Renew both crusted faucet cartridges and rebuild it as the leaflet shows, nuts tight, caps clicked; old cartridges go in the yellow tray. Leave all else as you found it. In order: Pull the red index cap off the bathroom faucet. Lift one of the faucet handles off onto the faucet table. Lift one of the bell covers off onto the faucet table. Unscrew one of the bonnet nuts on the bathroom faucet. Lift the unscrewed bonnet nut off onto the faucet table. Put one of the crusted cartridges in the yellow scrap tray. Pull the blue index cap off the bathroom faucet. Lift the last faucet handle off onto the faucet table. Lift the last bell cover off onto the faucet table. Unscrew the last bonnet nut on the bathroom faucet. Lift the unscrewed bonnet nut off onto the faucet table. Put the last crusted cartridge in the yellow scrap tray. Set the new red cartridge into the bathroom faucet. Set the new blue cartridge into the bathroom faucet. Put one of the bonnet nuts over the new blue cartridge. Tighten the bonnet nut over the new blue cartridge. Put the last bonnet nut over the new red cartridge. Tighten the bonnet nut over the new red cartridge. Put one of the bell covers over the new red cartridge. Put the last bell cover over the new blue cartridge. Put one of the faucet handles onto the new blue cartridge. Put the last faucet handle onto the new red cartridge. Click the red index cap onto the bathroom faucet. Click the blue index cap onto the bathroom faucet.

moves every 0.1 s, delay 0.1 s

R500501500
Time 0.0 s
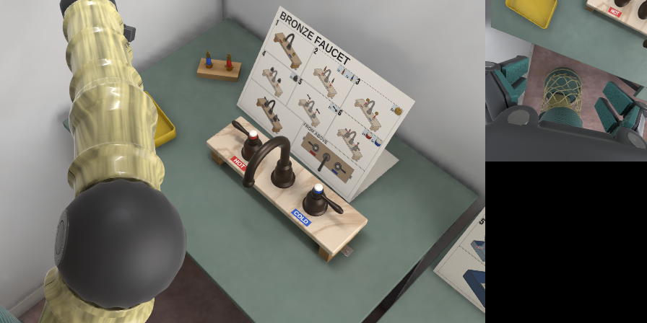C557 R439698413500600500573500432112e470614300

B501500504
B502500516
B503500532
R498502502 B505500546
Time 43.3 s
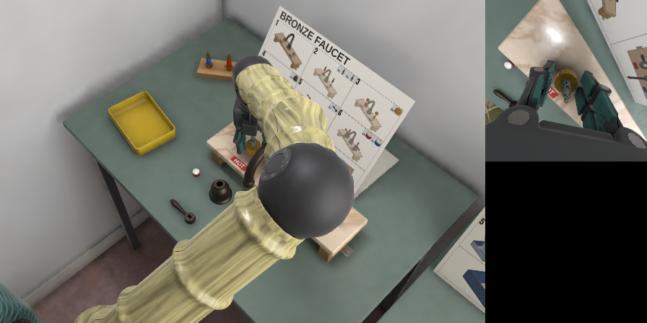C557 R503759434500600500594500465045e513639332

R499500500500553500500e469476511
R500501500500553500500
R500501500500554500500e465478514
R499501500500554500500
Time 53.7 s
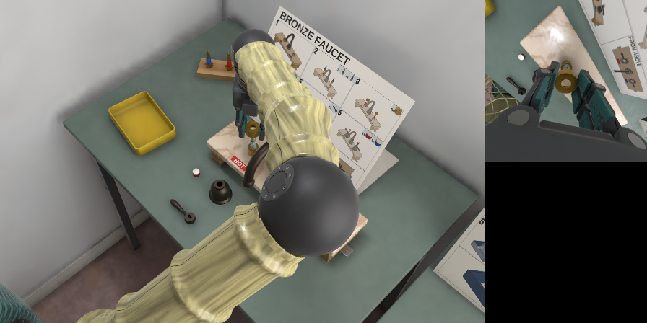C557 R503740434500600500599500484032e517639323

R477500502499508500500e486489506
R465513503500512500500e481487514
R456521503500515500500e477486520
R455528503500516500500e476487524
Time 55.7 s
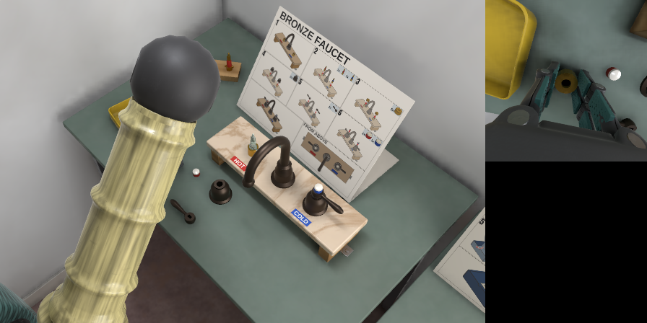C557 R449781438500600500568500427032e476632366

R500501500
hold
R501502499
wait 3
R500502500500500500515
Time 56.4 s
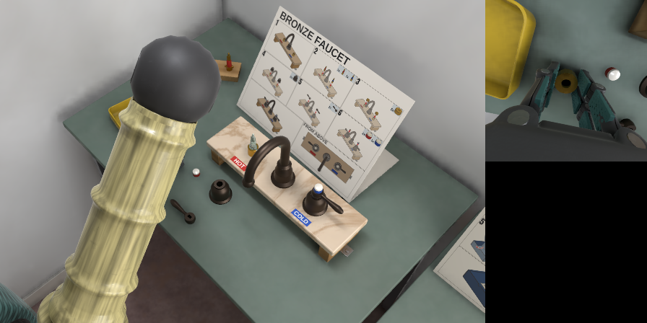C557 R450781438500600500568500427032e476631366

hold
hold
hold
R500495500
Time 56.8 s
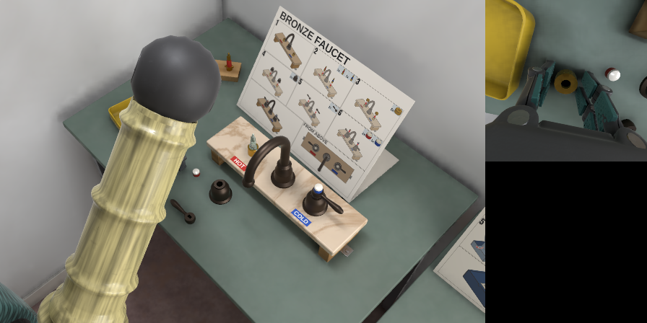C557 R450782438500600500568500427047e476632366

R500487500
R503477500e509491481
R509468499e514489474
R520465498e518489469
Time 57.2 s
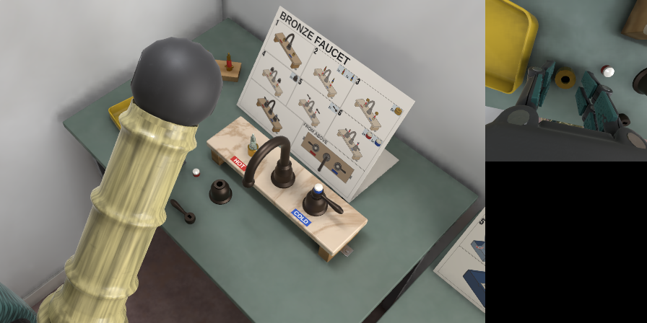C557 R451774438500600500568500427047e479628359

R532466497e523492466
R539468497e526496466
R541469497e524497467
R541469497e521498468
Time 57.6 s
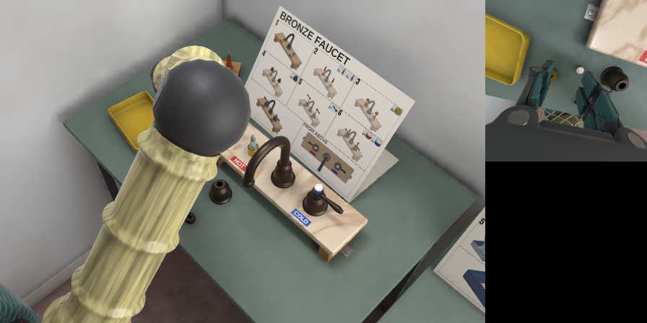C557 R465759437499600500568500427047e490626344

R541469497e519499470
R542470497e518500472
R543472497e517501475
R543477498e516503478
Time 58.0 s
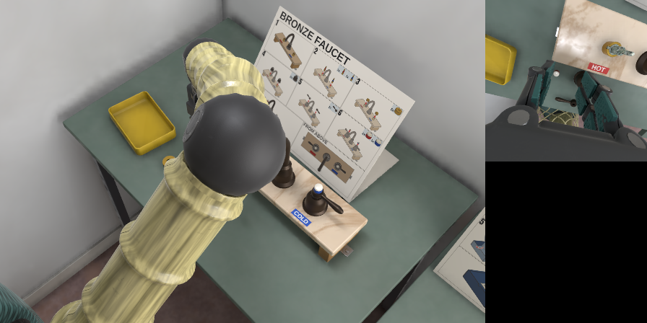C557 R481747435499600500568501427047e497626334

R543484498e516506483
R538497498e514508490
R527512498e510508498
R515525499e507508506
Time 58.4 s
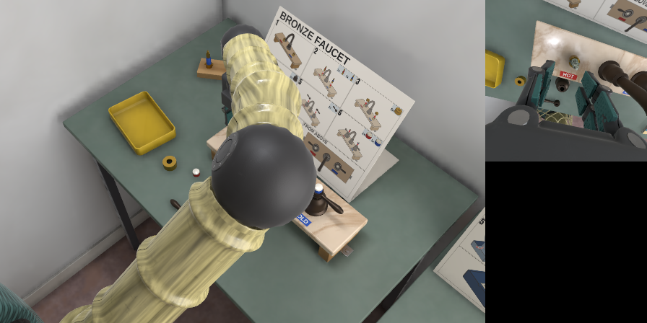C557 R501740434499600500568501427047e505630327

R505534500e505509512
R500533500e503508513
R499524501e501505510
R499514500e501503505
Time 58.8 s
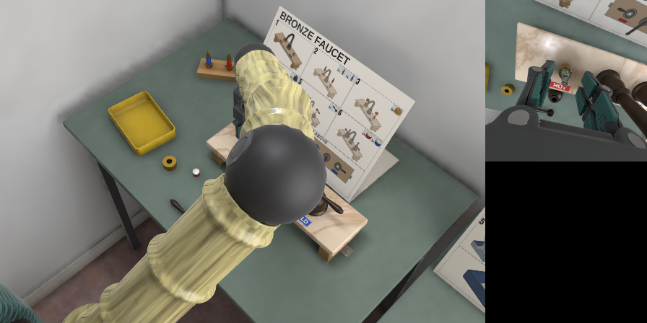C557 R503752434499600499568500427047e507633331

hold
hold
hold
hold
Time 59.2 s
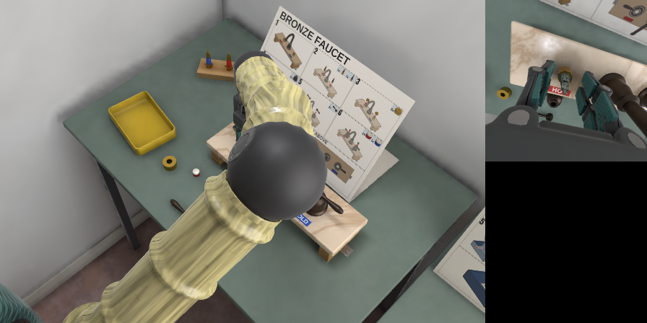C557 R503755434500600500568500427047e507634332

hold
hold
R499500500
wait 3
R499501501500500500460
R499501501500500500460
R499501501500500500460
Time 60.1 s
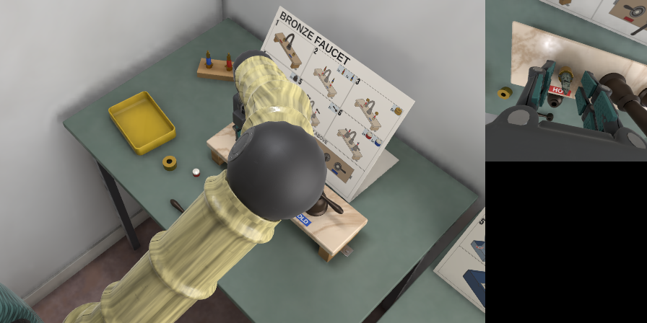C557 R503755434500600500568500427029e507634332

R499499500500500500471
R499493500
R499485500
R499476500
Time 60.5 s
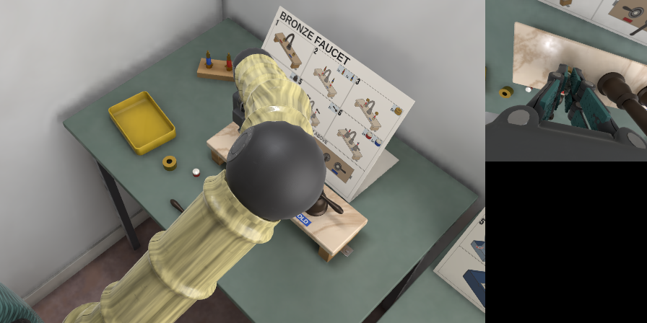C557 R503753434500600500568500427008e507633332

R497471501e495491489
R489480506e494494498
R479493511e489495510
R468505517e484496521
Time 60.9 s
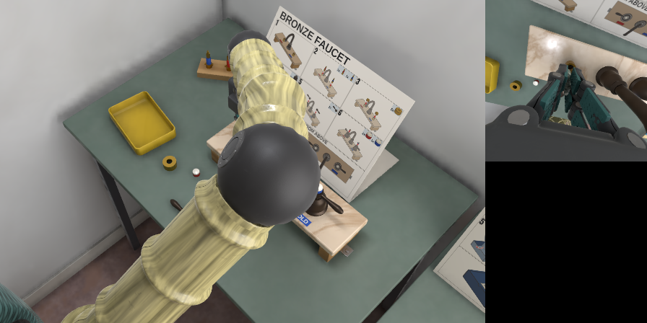C557 R500743436500600500568500427008e505630329

R459509522e480497528
R454511524e477498532
R453511525e476499532
R454512525e476500532
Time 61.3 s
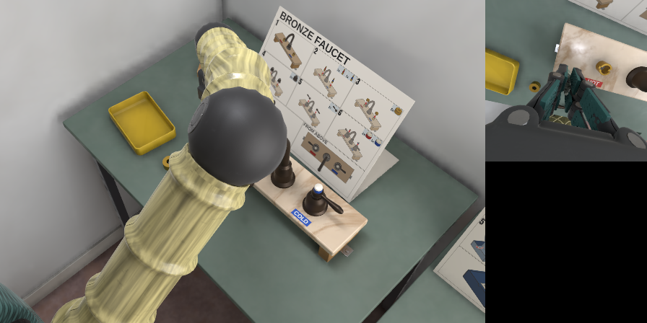C557 R482747446500600499568499427008e496629341

R454511525e475501532
R453511525e474502531
R453512524e473504531
R454512524e473505530
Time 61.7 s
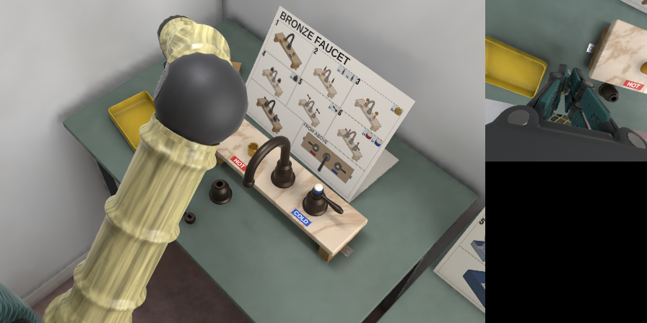C557 R459752458500600499568499427008e482630360

R454512525e472507529
R454512525e471508529
R454511525e471509528
R455511524e472509526
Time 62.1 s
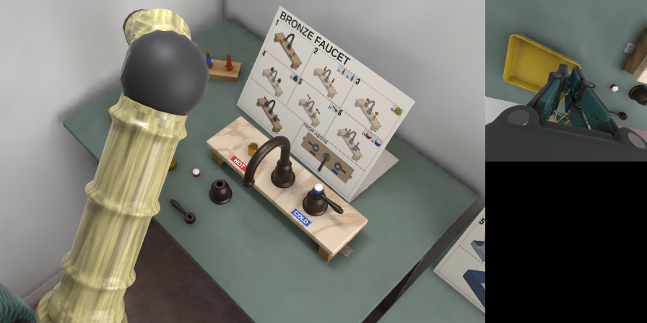C557 R442757468500600499568499427008e472633370

R458511521e473510524
R469511516
R480510511
R491506505
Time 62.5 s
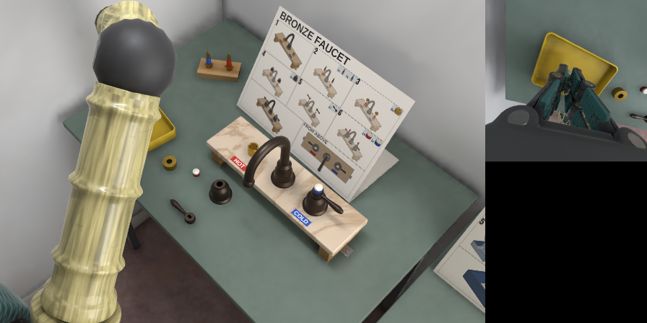C557 R425762477500600499568500427008e459638382

hold
hold
hold
hold
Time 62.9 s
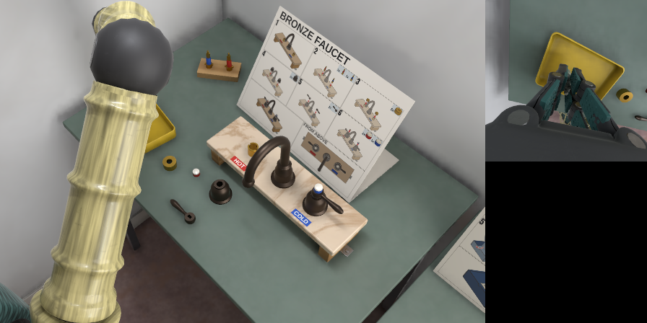C557 R425762477500600500568500427008e459638383

R499510499
R499518499
R500523500
R500522500
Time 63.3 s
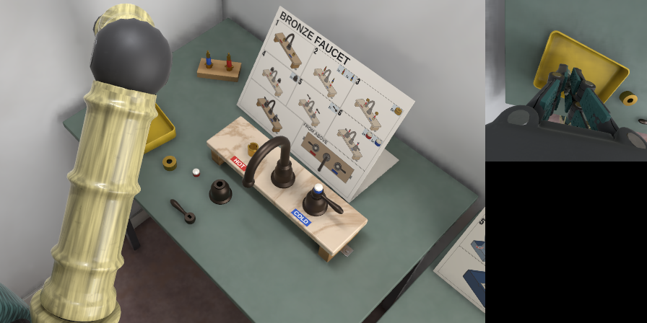C557 R424767477500600500568500427008e458639384

R500516499e502507505
R499509499
R500505500
R500502500
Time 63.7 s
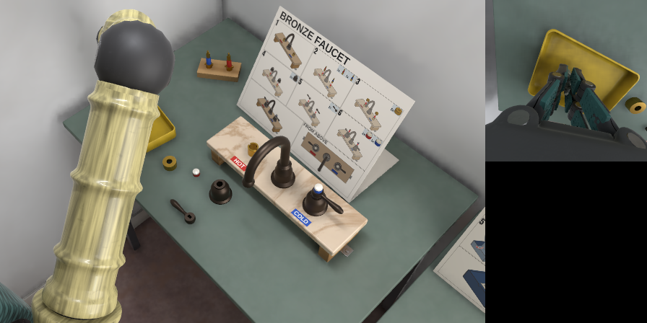C557 R425773477500600500568500427008e458643387

hold
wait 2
R499501500500500500528
hold
hold
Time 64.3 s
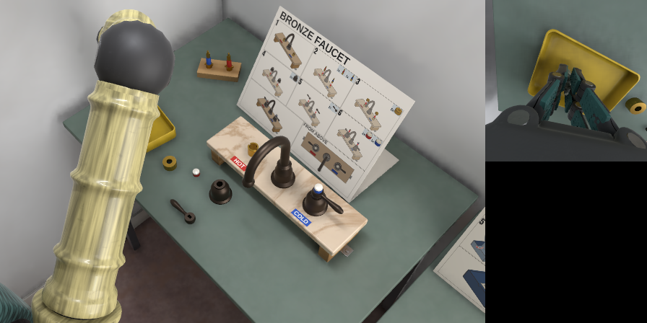C557 R425773477500600500568500427010e458643387

R500501500
R500499500
R500491500
R500480500
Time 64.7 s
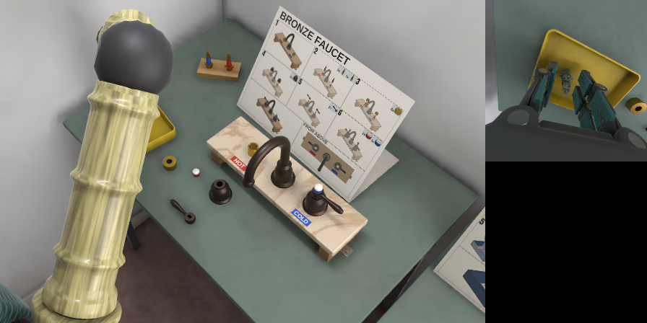C557 R425772477500600500568500427036e458642386

R500469499
R501463497e504483483
R506470489e509483480
R513482478e513483477
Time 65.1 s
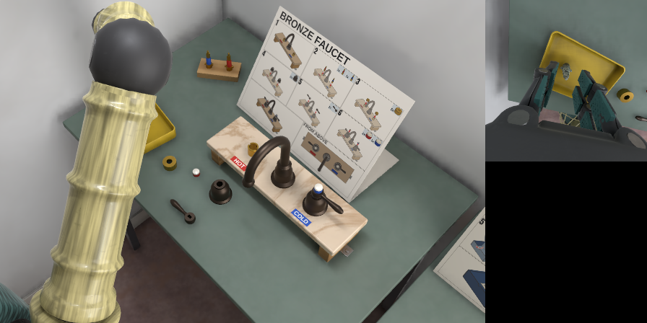C557 R425758476500600500568500427036e460635379

R521491466e518481471
R526494458e521479465
R528495453e523480462
R528495452e523481460
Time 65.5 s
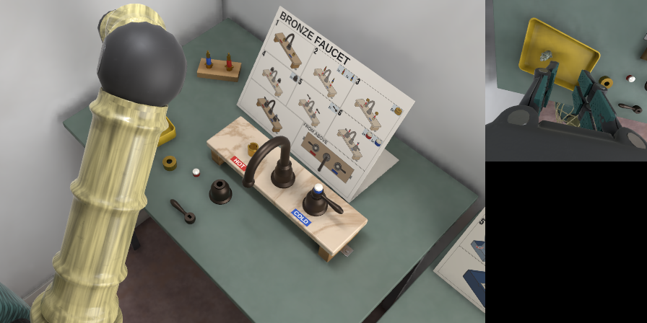C557 R434754460500600500568501427036e469627365

R528495453e522483459
R528495453e522485458
R528495453e521487457
R528495452e520488456
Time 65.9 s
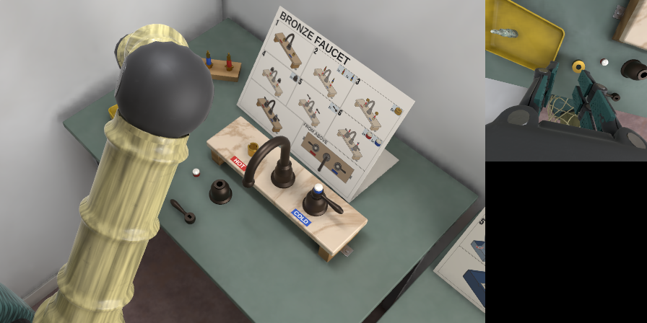C557 R445752442499600501568501427036e476621351

R528495452e520490454
R529495453499500499500e520492453
R529495453e519494451
R529495453e518495449
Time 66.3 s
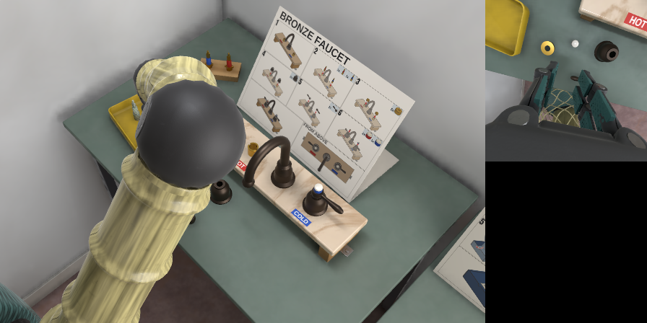C557 R457749421499600501568501427036e485617331

R528495453e517497447
R527496455e515499449
R520497468e509500462
R511499482e506501478
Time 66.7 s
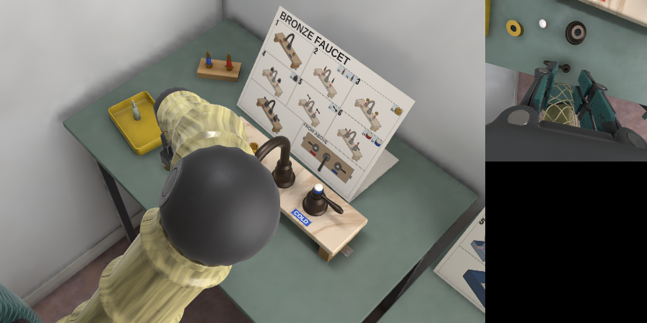C557 R470747399499600501568501427036e494616304

R507500489e513507483
R507500489e525516481
R507500487499500500500e542530477
R507499488e553543475
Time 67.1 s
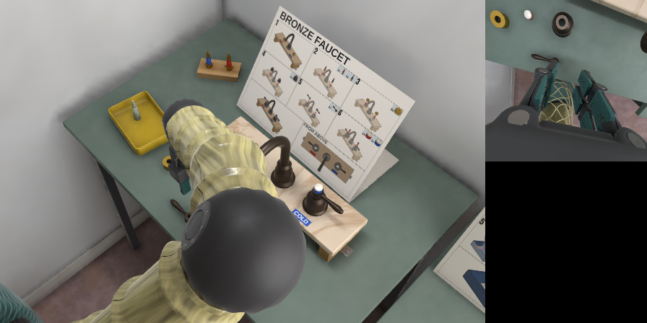C557 R473746394500600500568500427036e500620299

R508499489e549545476
R508500489e540541479
R508499487e540547478
R510499485e542556476
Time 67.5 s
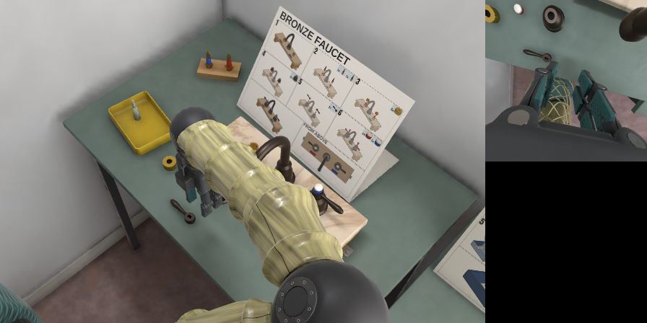C557 R477745388499600500568500427036e525644286

R513500483e539559476
R513500483e534559478
R512499484e528557480
R517498484e525561480
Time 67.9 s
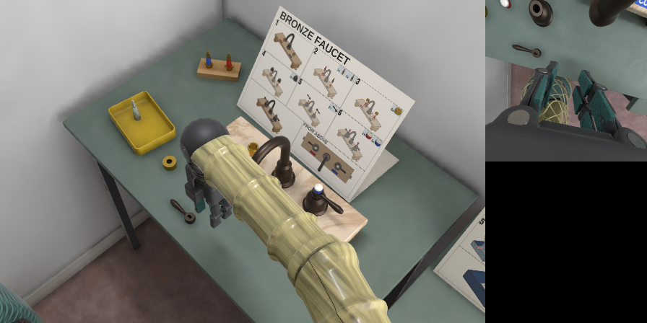C557 R482744381499600500568500427036e538664278

R524498484e522566480
R528498484e518566481
R533498489e514564485
R543496496e509556490
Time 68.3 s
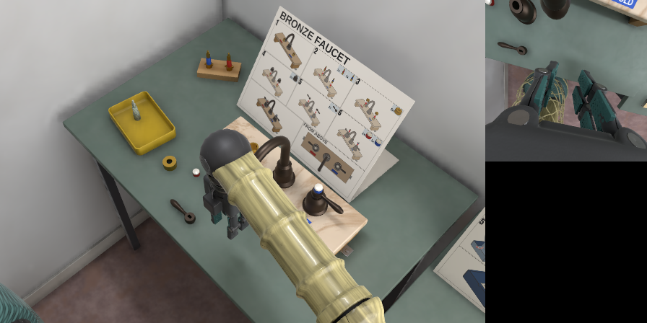C557 R493743373499600500568501427036e549702267

R550496505499500499500e505539496
R549495516
R545495525
R541493532
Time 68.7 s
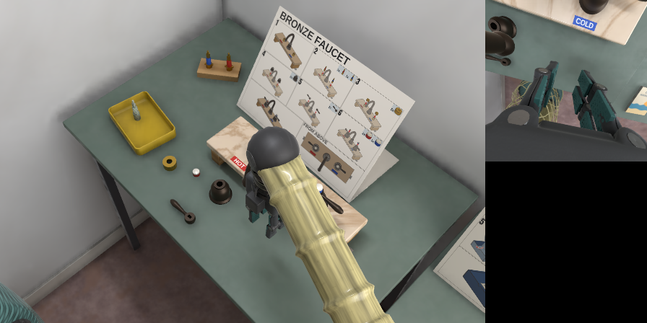C557 R512741376499600500568501427036e551712266

R539493536
R538494537
R534497533
R526501524501500499500
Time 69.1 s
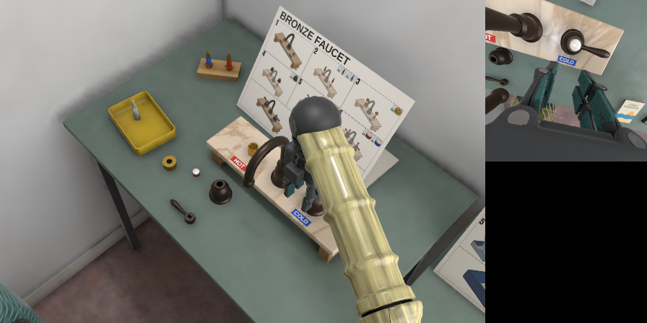C557 R530738390499600499568500427036e550699273

R516505515
R506503507
hold
hold
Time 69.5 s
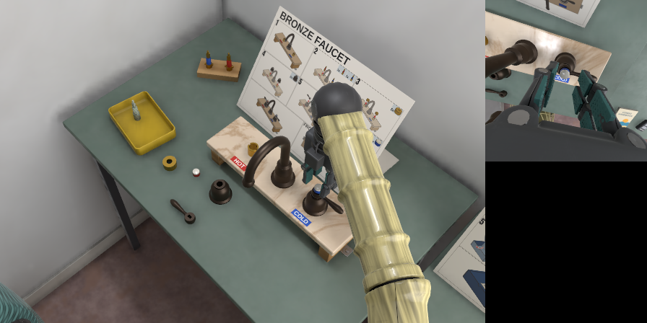C557 R538739397499600499568500427036e549693278

hold
R499509501
R498516502
R498517502
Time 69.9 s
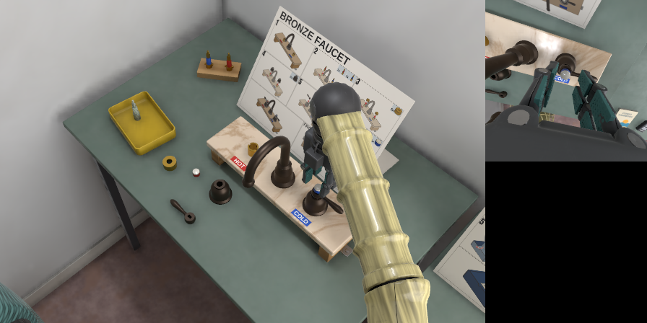C557 R537742397500600499568500427036e549694278

R499512501
R499506500
R499502500
R499501500
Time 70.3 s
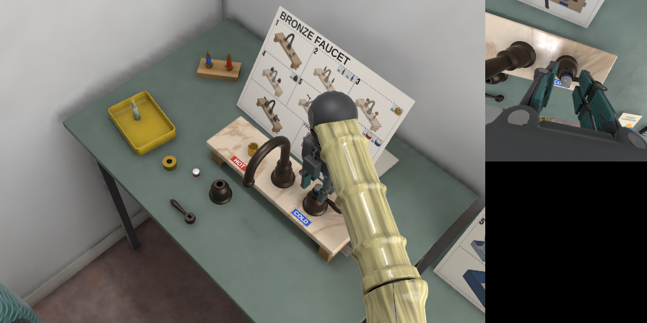C557 R537746397500600499568500427036e550695278

hold
R499500500501500500464
R499500500
hold
R499501499
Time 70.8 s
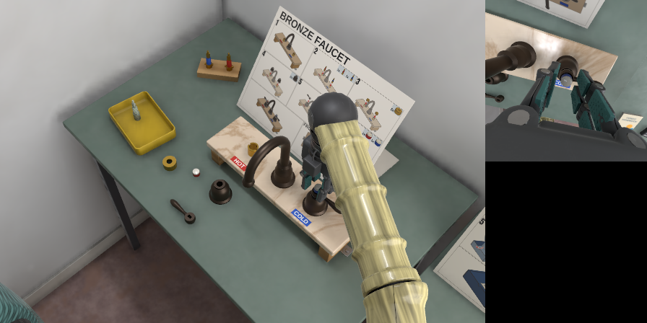C557 R537746397500600500568500427022e550696278

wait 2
R499501500
hold
R499500500
R499494500e500500502
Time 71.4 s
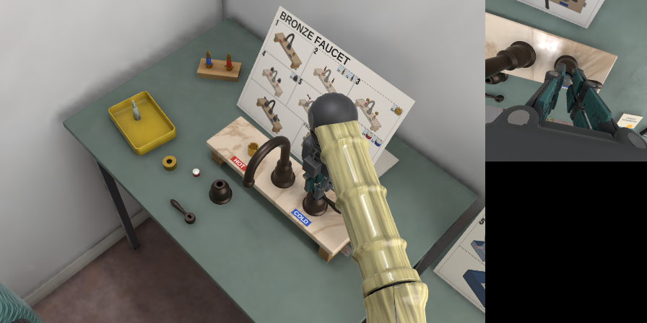C557 R537746397500600500568500427014e550696277

R499487499
R499482496
R498483492
R496494482e502517487
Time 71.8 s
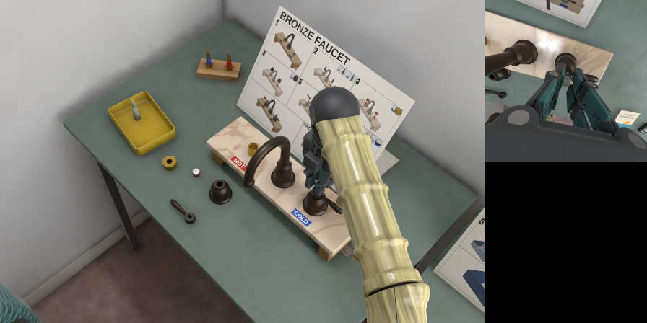C557 R537740396500600501568501427014e550696277

R495507471499500500500e505539479
R495520463e504553475
R495528460e501558471
R494534462
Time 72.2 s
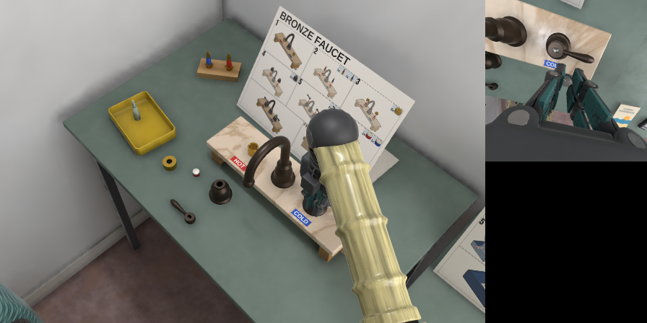C557 R535744383500600501568501427014e551711268

R494538465
R495542468
R496544471
R496545478
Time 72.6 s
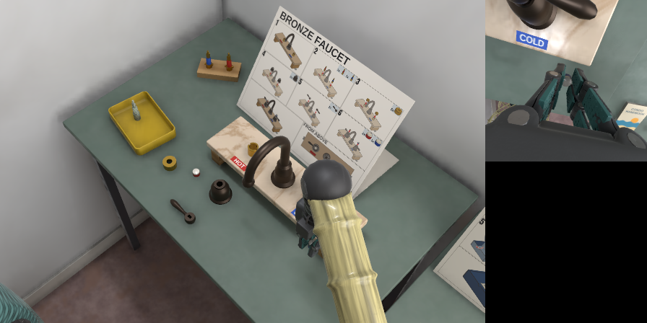C557 R533760368500600500568501427014e548736255

R496544484
R497537490e492513484
R498527494e495501488
R499517497
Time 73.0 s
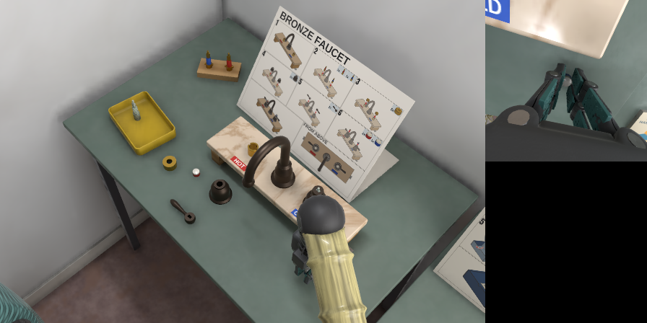C557 R532779361500600500568500427014e543750245

R500510500
R500505500
hold
R499501500
